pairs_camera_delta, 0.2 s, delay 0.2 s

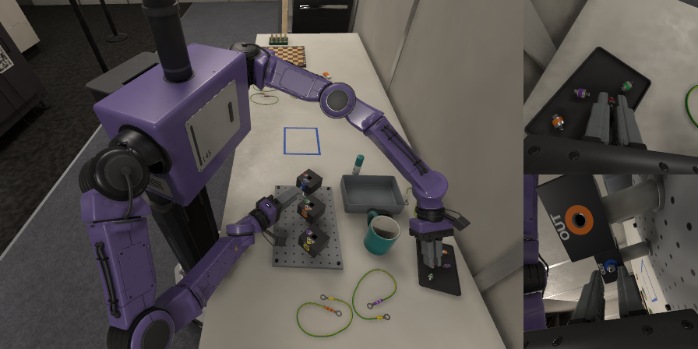R 96 64 857, 75 -50 43, -6 60 80, 21. L 473 239 755, 12 98 13, -99 13 -8, 11. Base. Camera 756, -3 -68 -73

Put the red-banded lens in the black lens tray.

R: position x=+0 y=+0 z=+0 | L: position x=+0 y=+2 z=+3 rotation rx=-0.1 ry=+0.0 rz=-0.1 grip=-3 | base forward=+0 left=+0 turn_left=+0.0
